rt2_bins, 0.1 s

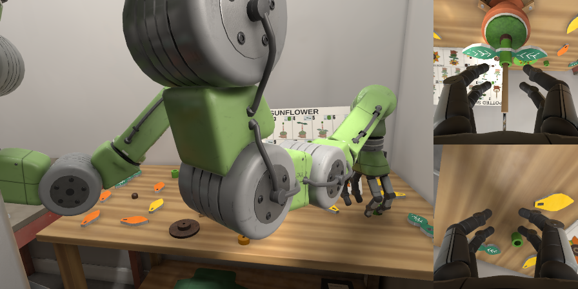R 539 -395 58, 0 0 -100, 76 65 0, 45, tips 18 -31 147, 18 30 147, -18 30 147, -18 -30 146. L 483 -30 214, 63 12 -76, -18 98 0, 58, tips 19 37 147, 18 -37 147, -18 -35 147, -18 35 147. Base. Camera -149 -307 402, 88 40 -26, 39 -92 -7

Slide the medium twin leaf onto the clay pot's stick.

0 128 128 128 128 128 128 164 128 128 128 128 128 128 128 128 128 128 128 128 119 134 137 128 129 127 136 128 128 128 128 128 128 128 128 128 128 128 128 128 128 128
